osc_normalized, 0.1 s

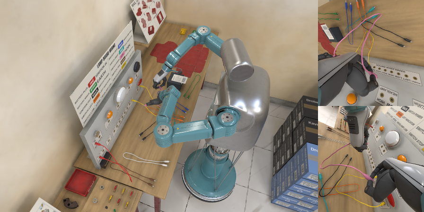R 493 -68 236, 1 0 -100, 67 74 1, 0, tips 18 36 105, 19 57 107, 6 45 63. L 519 104 247, 86 36 -36, 0 71 71, 1, tips 19 -34 106, 20 -56 108, 7 -45 62. Base. Camera 155 946 1329, 20 -61 -77, -95 -32 0

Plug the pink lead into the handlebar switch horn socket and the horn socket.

[0.000, 0.000, 0.000, 0.000, 0.000, 0.000, 1.00, 0.000, 0.000, 0.000, 0.000, 0.000, 0.000, 0.000, 0.000, 0.000, 0.000, 0.000, 0.000, 0.000, 0.000, 0.000, 0.99, 0.000, 0.000, 0.000, 0.000, 0.000, 0.000, 0.000, 0.000, 0.000, 0.000, -0.063, 0.000]
